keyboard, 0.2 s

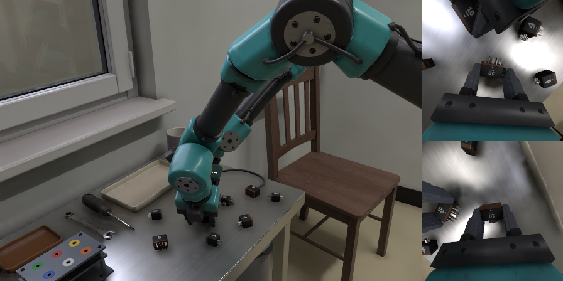R -60 534 838, -34 92 -21, -52 0 85, 37. L -39 534 738, 8 91 40, 98 0 -19, 45. Camera 1313, -1 41 91, 100 3 0

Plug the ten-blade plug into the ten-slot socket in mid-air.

R> a1 r5 x10 L> r7 x10
